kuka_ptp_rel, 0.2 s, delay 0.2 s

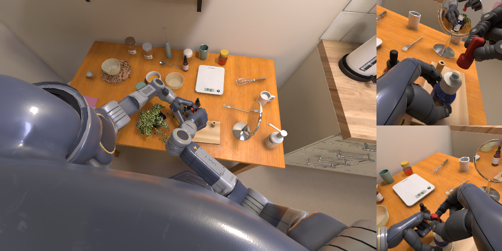R joints -49 14 -22 84 -49 -82 135, 405 135 187, 51 49 -71, 69 -72 0, 0, tips 15 37 123, 16 58 124, 6 45 63, -10 43 56, -22 42 51. L joints 42 39 -71 34 108 -82 -54, 414 141 75, -60 -57 -56, -69 73 0, 37, tips 15 -19 124, 24 -71 125, 6 -71 125, -10 -43 56, -22 -42 50. Torso joints 695. Base. Head 22 66. Camera 88 24 783, 38 15 -91, 38 -93 0

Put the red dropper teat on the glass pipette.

R: PTP_REL {A1 -0.02, A2 0.11, A3 0.00, A4 -0.23, A5 0.02, A6 0.07, A7 0.11}
L: GRIP(22.6)
